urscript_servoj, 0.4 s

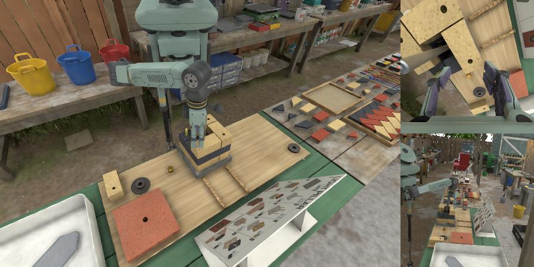R joints 50 110 -72 100 -67 103 -31, 691 35 216, 0 0 -100, 100 -5 0, 70. Torso joints 618. Base. Camera 1176 -16 715, -70 9 -70, 12 99 1
servoj([0.8670, 1.9147, -1.2611, 1.7419, -1.1717, 1.7996, -0.5458])
rq_move(107)
set_torso([0.618])
set_base([0.000, 0.000, 0.0000])

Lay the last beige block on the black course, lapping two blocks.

servoj([1.0118, 1.9776, -1.3331, 1.7106, -1.1291, 1.7321, 0.0544])
